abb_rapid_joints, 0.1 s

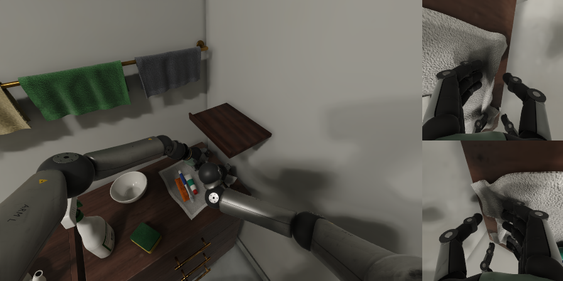R joints 35 16 -67 88 57 -91 -118, 619 -129 40, 52 -31 -80, -37 76 -53, 38, tips 0 -28 145, 23 25 146, 0 27 146, -23 25 147. L joints 76 10 -108 56 -26 2 -103, 730 -55 40, 40 -50 -77, 34 -70 63, 37, tips 0 28 145, 23 -26 146, 0 -26 146, -23 -27 147. Torso joints 773. Base. Head -8 42. Camera 139 -12 707, 73 -10 -67, -14 -99 0
T_ROB_R: MoveAbsJ [34.9,16.2,-67.1,88.2,57.5,-90.8,-117.6], vmax, fine, tool0;
T_ROB_R: g_MoveTo 37.8;
T_ROB_R: Set_thumb [0.0,-28.1,145.0];
T_ROB_R: Set_index [23.0,25.4,146.0];
T_ROB_R: Set_middle [0.0,27.3,146.4];
T_ROB_R: Set_ring [-23.0,25.2,146.6];
T_ROB_L: MoveAbsJ [76.3,10.3,-107.8,56.2,-26.0,1.6,-102.9], vmax, fine, tool0;
T_ROB_L: g_MoveTo 36.6;
T_ROB_L: Set_thumb [0.0,28.0,144.9];
T_ROB_L: Set_index [23.0,-26.3,146.5];
T_ROB_L: Set_middle [0.0,-26.3,146.3];
T_ROB_L: Set_ring [-23.0,-27.4,146.6];
Set_torso [773.3];
Set_base [0.0,0.0,0.0];
Set_head [-8.0,41.9];

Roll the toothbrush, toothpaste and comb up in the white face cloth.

T_ROB_R: MoveAbsJ [34.9,16.2,-67.0,88.2,57.5,-90.7,-117.6], vmax, fine, tool0;
T_ROB_R: g_MoveTo 40.1;
T_ROB_R: Set_thumb [0.0,-29.4,144.9];
T_ROB_R: Set_index [23.0,30.9,147.2];
T_ROB_R: Set_middle [0.0,28.0,146.8];
T_ROB_R: Set_ring [-23.0,28.3,147.2];
T_ROB_L: MoveAbsJ [76.3,10.3,-107.8,56.2,-26.1,1.7,-102.9], vmax, fine, tool0;
T_ROB_L: g_MoveTo 40.7;
T_ROB_L: Set_thumb [0.0,30.4,144.6];
T_ROB_L: Set_index [23.0,-28.3,146.4];
T_ROB_L: Set_middle [0.0,-28.0,145.8];
T_ROB_L: Set_ring [-23.0,-28.2,146.7];
